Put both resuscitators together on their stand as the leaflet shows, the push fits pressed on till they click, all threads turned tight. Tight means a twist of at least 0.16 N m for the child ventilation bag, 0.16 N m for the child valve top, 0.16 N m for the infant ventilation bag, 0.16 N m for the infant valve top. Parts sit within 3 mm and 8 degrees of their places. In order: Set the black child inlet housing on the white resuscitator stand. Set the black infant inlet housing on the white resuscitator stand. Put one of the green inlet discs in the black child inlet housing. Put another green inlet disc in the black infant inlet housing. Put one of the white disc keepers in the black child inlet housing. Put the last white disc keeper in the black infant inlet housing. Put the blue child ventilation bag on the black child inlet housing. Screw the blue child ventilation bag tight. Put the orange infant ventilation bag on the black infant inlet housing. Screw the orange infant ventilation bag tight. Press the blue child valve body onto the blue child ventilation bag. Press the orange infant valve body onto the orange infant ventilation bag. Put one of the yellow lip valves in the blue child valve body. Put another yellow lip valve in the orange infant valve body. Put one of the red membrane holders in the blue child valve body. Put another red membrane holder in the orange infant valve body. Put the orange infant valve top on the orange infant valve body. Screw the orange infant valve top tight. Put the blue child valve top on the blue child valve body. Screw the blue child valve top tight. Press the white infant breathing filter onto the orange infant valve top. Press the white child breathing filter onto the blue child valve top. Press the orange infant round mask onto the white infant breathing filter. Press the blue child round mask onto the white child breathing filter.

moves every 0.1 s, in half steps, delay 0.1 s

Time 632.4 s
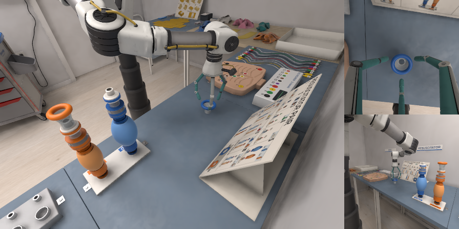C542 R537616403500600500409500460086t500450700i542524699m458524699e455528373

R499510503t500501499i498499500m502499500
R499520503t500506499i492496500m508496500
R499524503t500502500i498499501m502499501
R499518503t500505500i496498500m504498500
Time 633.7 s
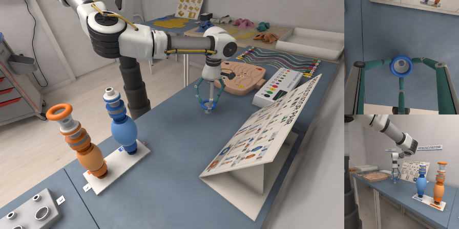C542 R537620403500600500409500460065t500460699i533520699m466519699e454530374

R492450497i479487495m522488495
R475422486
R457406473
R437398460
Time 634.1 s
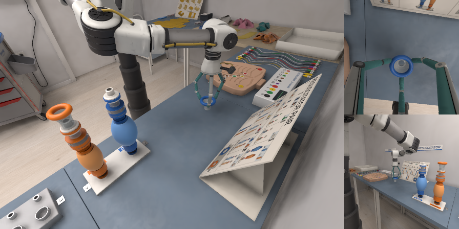C542 R535612401501600500409500460065t500461699i533520699m466520699e453527371

R424398453
R417400448
R414404445
R411408445
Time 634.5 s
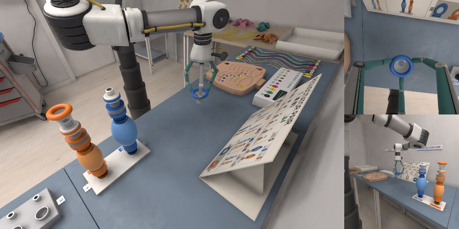C542 R522595393501600500409501460065t500461699i533520699m466520699e441519361

R411410445
R408412444
R408414444
R407414442
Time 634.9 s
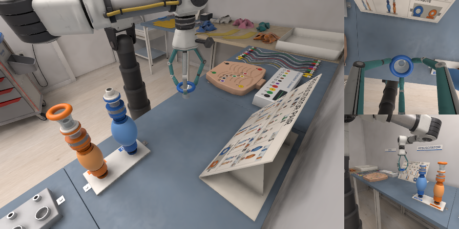C542 R507580383501600500409501460065t500461699i533520699m466520699e425511352

R406414443
R406416443
R405418441
R405420441
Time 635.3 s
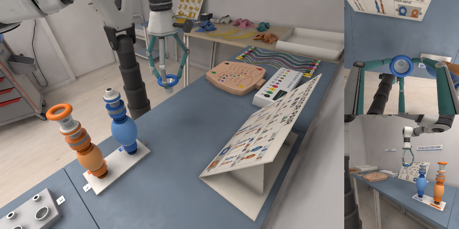C542 R491566372501600500409501460065t500461699i533520699m466520699e408504348

R405420441
R405420441
R404422439
R404424439
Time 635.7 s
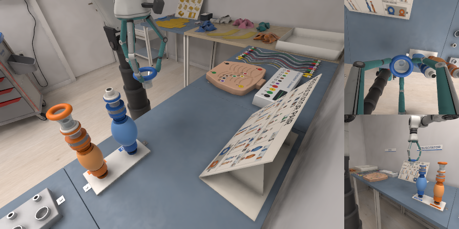C542 R475553361501600500409501460065t500461699i533520699m466520699e391498347

R404430439
R412444446
R423464454
R445492467
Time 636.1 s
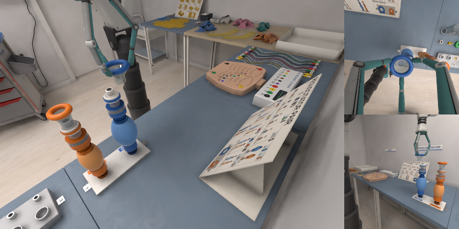C542 R459542351501600500409501460065t500461699i533520699m466520699e375494350

R465512480e462494513
R485518492499500503500
hold
hold
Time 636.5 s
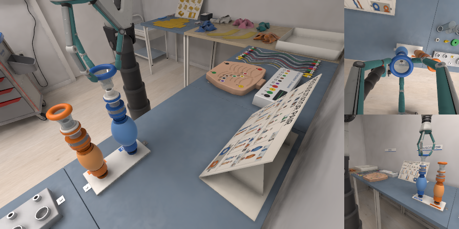C542 R453544347500600500409500460065t500461699i533520699m466520699e368493352

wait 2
R499498503
R499502503
R498506501
R499508503m523489495
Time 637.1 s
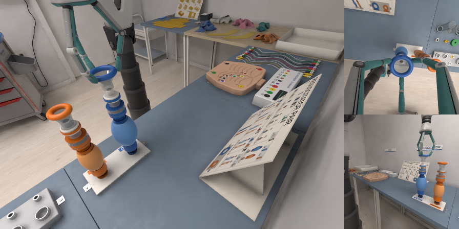C542 R453544346500600500409500460065t500461699i533520699m466520699e367493352

R499510503
R500512504
R499512503
R499514503
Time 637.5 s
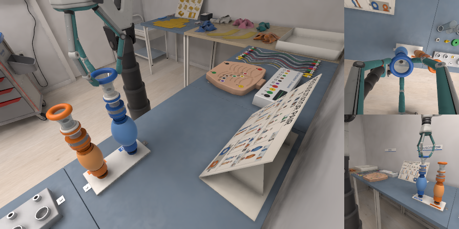C542 R453546346500600500409500460065t500461699i534519699m467520699e367493352

R499512503
R499512503
R499512503
R499512503
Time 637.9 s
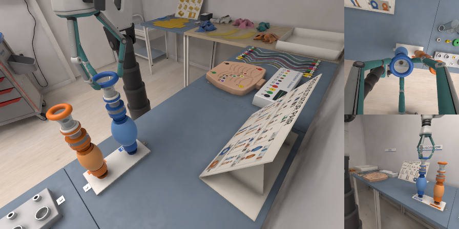C542 R453549346500600500409500460065t500460699i534519699m467520699e367494353

R499514503t500515498i478488495m521488495
R499518503
R501522502
R501526502
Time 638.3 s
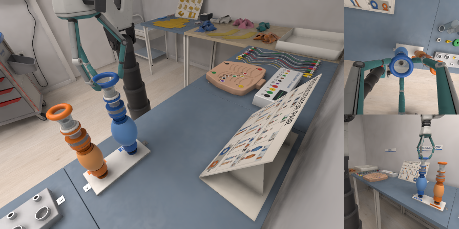C542 R453550346500600500409500460065t500460699i534519699m467520699e366494353

R498530501
R498532501
R498498501
hold
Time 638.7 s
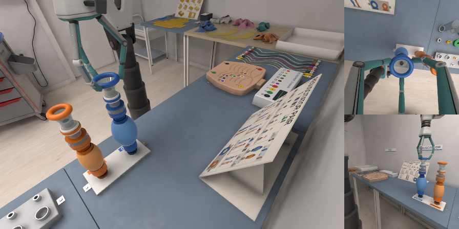C542 R453550347501600499409500460065t500460699i534519698m467520698e366494353

hold
R499500503500500500500
hold
R499502503
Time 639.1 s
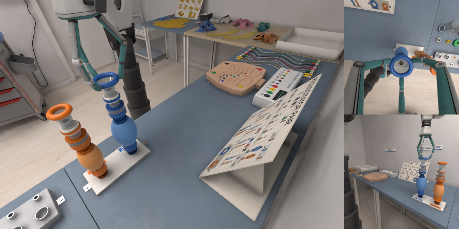C542 R453550346500600500409500459065t500460699i534519699m467519699e366494353

R499500503
R499496503
R499494503
hold
hold
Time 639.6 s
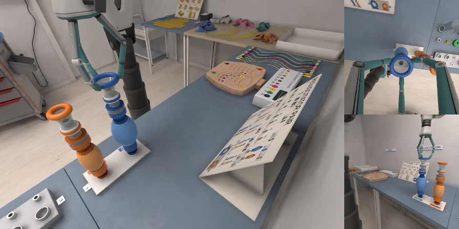C542 R453550346500600500409500459065t500460699i534519699m466519699e366494353

Rt500513498i483491497m517491497
R500496504500502500500t500505499i494496499m507496499
Rt500499500i501500500m499500500
R499492503t500499500i501501500m499501500
R496478505t500499500i501501500m498501500
